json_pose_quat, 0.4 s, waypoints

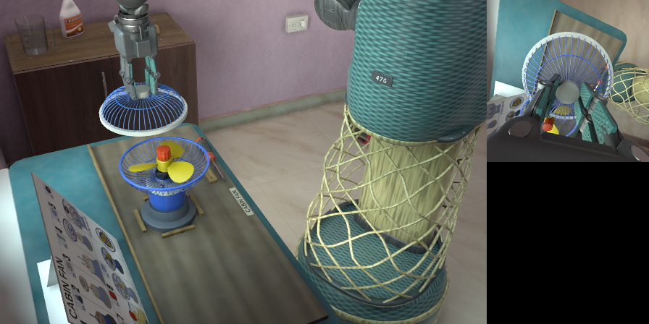R 713 -338 272, -1 -1 -100, -94 33 1, 37. Camera 1383 551 864, -61 -53 -59, -66 75 2
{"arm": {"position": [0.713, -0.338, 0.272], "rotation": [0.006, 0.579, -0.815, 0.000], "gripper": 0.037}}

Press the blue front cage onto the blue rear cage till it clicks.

{"arm": {"position": [0.773, -0.207, 0.285], "rotation": [0.004, 0.579, -0.815, -0.002], "gripper": 0.001}}
